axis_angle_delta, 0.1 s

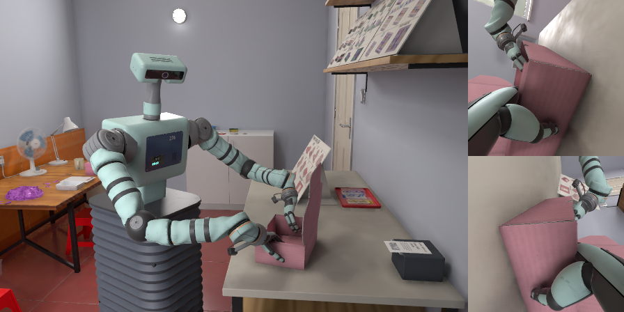R 611 -11 32, 56 26 -78, -23 96 16, 5, tips 12 28 104, 18 45 105, 4 47 105. L 552 217 31, 50 2 -87, -24 96 -12, 5, tips 15 -39 104, 18 -56 104, 3 -57 103. Base. Camera 1107 -966 573, -57 80 -20, 82 57 -2

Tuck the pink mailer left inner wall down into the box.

right position: 0.1 0.1 -0.5; rotation: 0.16 -0.98 0.08 0.7; gripper: 0.0; thumb: 0.0 1.1 -0.4; index: 0.0 -0.5 -0.2; middle: 0.0 -0.4 -0.2
left position: 0.1 -0.1 -0.2; rotation: 0.02 -0.99 0.11 8.8; gripper: 0.0; thumb: -0.1 -1.7 -0.8; index: -0.1 0.5 -0.1; middle: 0.0 0.3 -0.1
base: 0.0 0.0 0.0
